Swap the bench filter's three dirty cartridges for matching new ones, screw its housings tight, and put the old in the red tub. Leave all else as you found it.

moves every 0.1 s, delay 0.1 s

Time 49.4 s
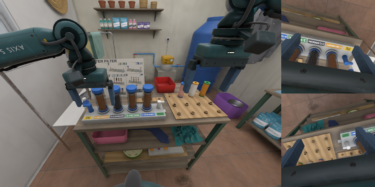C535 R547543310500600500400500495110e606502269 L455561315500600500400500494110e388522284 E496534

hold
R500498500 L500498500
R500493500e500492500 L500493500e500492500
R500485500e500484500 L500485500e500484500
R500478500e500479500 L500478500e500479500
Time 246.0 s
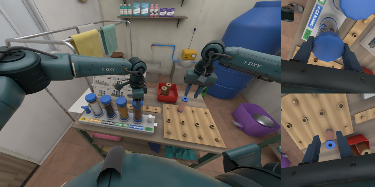C542 R560585334500600500405500530034e616538286 L492600333500600500490500599057e428529296 E487542

L499500500500522500500
L500500500500542500500
L500500500500552500500
L500500500500554500500
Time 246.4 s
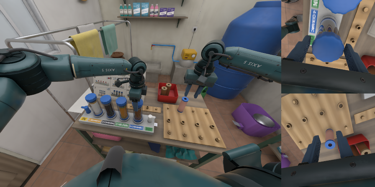C542 R560585334500600500405500530034e616538286 L492600333500600500530500596071e428530296 E487542

L500500500500554500500
L500500500500554500500
L500500500500555499500
L500500500500554499500
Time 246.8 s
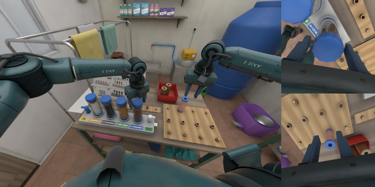C542 R560585334500600500405500530034e616538286 L492600333500600500589500546071e427532296 E487542

L500500500500554500500
L500500500500554500500
L501500500500554500500
L500500500500555500500
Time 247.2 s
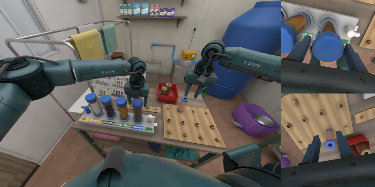C542 R560585334500600500405500530034e616538286 L492600333500600500595500470071e427534297 E487542

L500500500500554500500
L500500500500554500500
L500500500500554499500
L500500500500554499500
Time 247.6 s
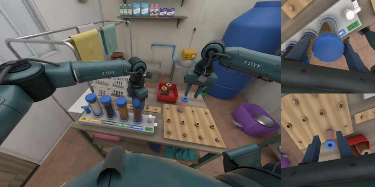C542 R560585334500600500405500530034e616538286 L492600333500600500545500411071e426536297 E487542

L500500501500554500500
L500500500501555500500
L500500500500554500500
L500500500500554500500
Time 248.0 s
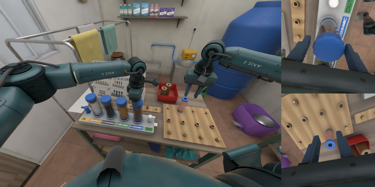C542 R560585334500600500405500530034e616538286 L492600333500600500468500405071e426538297 E487542

L500501500500554500500
L500501500500554500500
L500500500500554500500
L500499500500551500460
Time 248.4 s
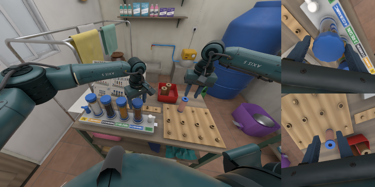C542 R560585334500600500405500530034e616538286 L492600333500600500410500456071e426539297 E487542

L500500500500531500460
L500500500500507500460
L500500500500479500460
L500500500500457500490e501494500
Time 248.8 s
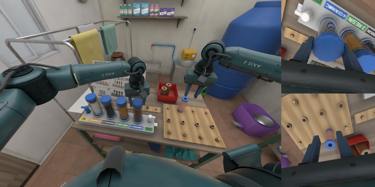C542 R560585334500600500405500530034e616538286 L492600333500600500401500487057e426539297 E487542

L500500500500448500490
L500500500500446500490
L501500500500445500500
L501500500500446500500
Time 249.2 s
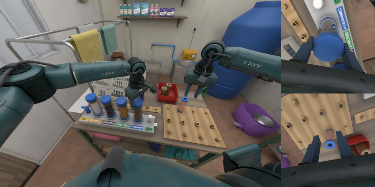C542 R560585334500600500405500530034e616538286 L492600333500600500437500423057e426538297 E487542

L501500500500446500500
L501500500500446500500
L501500501500446500500
L501500501500446500500
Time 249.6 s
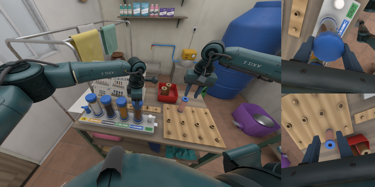C542 R560585334500600500405500530034e616538286 L492599333500600500510500401057e426537297 E487542

L501500501500446500500
L501500501500446500500
L501500501500446500500
L501500501500447500500
